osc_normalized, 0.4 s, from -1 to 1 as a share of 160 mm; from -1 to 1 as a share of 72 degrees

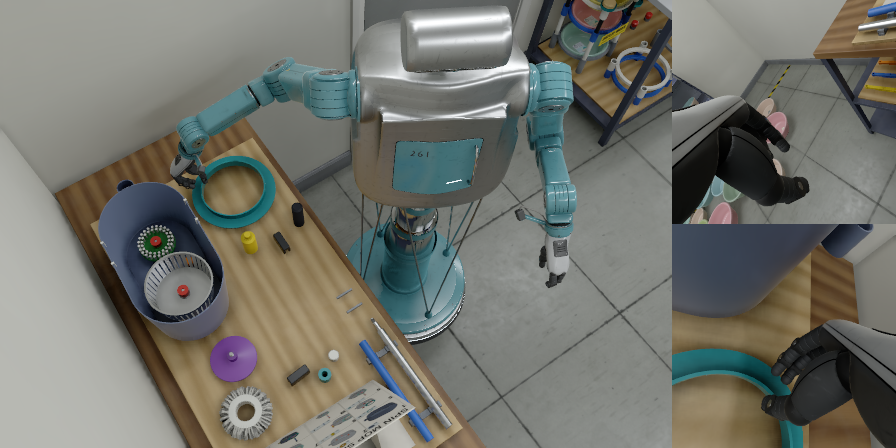R -52 -637 83, 0 35 -94, -1 -94 -35, 24, tips 15 27 124, 23 66 125, 7 66 125. L 319 280 188, 0 0 -100, -99 -13 0, 22, tips 15 -21 124, 15 -72 125, 6 -43 74. Base. Camera 979 -244 1775, -46 0 -89, 3 100 -2

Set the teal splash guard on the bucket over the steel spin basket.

[0.002, 0.007, -0.130, 0.000, 0.000, 0.000, 0.55, 0.002, 0.009, -0.004, 0.000, -0.011, -0.001, 0.000, -0.014, 0.000, 0.000, 0.000, 0.000, 0.000, 0.000, 0.000, 0.54, 0.000, 0.000, 0.000, 0.000, 0.000, 0.000, 0.000, 0.000, 0.000, 0.000, 0.000, 0.000]
